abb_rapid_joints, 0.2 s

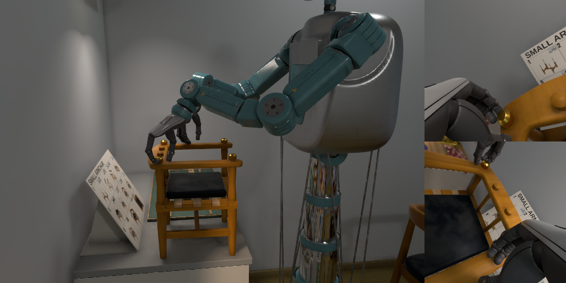R joints 41 28 -45 98 42 -83 15, 465 -141 1105, -19 -10 -98, 85 48 -21, 29, tips 15 25 125, 24 69 125, 6 69 125. L joints 45 8 -46 76 3 -88 63, 565 122 1103, 0 0 -100, -91 -42 0, 29, tips 14 -26 124, 24 -72 126, 6 -68 125. Torso joints 551. Base. Camera 494 1165 1387, -8 -97 -22, -100 8 -1
T_ROB_R: MoveAbsJ [40.9,28.4,-45.1,97.9,42.1,-82.9,15.5], vmax, fine, tool0;
T_ROB_R: g_MoveTo 28.6;
T_ROB_R: Set_thumb [15.1,25.2,124.5];
T_ROB_R: Set_index [23.7,68.9,125.0];
T_ROB_R: Set_middle [6.2,68.7,125.1];
T_ROB_L: MoveAbsJ [45.5,8.3,-45.6,76.5,2.5,-88.3,63.2], vmax, fine, tool0;
T_ROB_L: g_MoveTo 28.8;
T_ROB_L: Set_thumb [14.5,-26.2,124.2];
T_ROB_L: Set_index [23.5,-71.9,125.6];
T_ROB_L: Set_middle [6.2,-68.0,124.9];
Set_torso [550.6];
Set_base [0.0,0.0,0.0];

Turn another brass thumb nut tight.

T_ROB_R: MoveAbsJ [40.5,28.0,-46.0,96.3,41.9,-82.8,15.0], vmax, fine, tool0;
T_ROB_R: g_MoveTo 38.0;
T_ROB_R: Set_thumb [15.2,25.3,124.5];
T_ROB_R: Set_index [26.7,87.3,127.4];
T_ROB_R: Set_middle [6.2,69.1,125.4];
T_ROB_L: MoveAbsJ [47.7,3.9,-46.4,70.7,1.6,-86.9,63.9], vmax, fine, tool0;
T_ROB_L: g_MoveTo 27.7;
T_ROB_L: Set_thumb [15.0,-25.5,124.3];
T_ROB_L: Set_index [23.8,-68.5,125.1];
T_ROB_L: Set_middle [6.0,-68.2,124.7];
